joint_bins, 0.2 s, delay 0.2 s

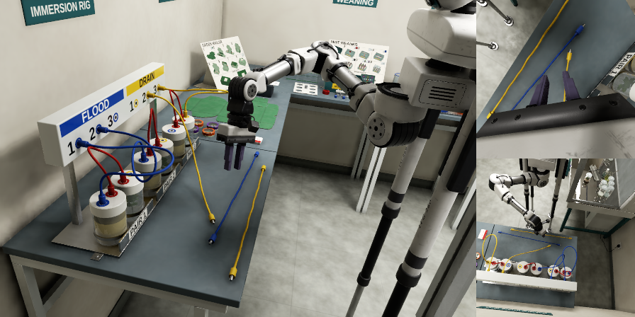R joints 57 108 -92 119 113 -66 96, 658 88 156, -1 27 -96, 60 77 21, 28. Torso joints 688. Camera 484 960 668, 16 -86 -48, -97 -22 8

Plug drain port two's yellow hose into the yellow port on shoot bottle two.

112 119 113 112 127 134 155 64 128
